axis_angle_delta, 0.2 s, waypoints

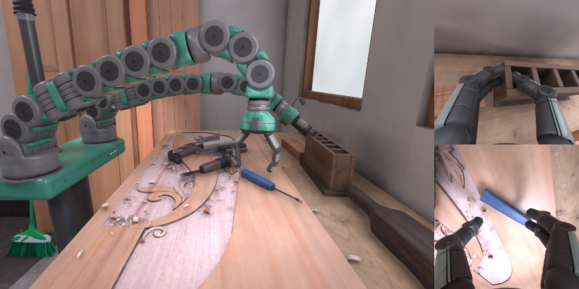R 803 -295 98, -1 -7 -100, 97 -26 0, 74, tips 0 -50 146, 12 41 147, -12 41 147. L 1039 -12 119, 77 -21 -60, -9 -97 23, 8, tips 0 14 145, 12 -11 147, -12 -13 147. Camera 756 -955 333, -9 96 -26, 100 9 -1

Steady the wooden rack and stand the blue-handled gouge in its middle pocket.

right position: -0.1 0.0 0.0; rotation: 0.00 0.00 1.00 9.5; gripper: 5.6; thumb: 0.0 0.9 0.0; index: 0.0 -1.2 0.0; middle: 0.0 -1.2 0.0
left position: 0.0 0.0 0.0; rotation: -0.56 -0.42 -0.72 0.2; gripper: 0.0; thumb: 0.0 -1.0 -0.4; index: 0.0 0.8 -0.3; middle: 0.0 0.9 -0.3
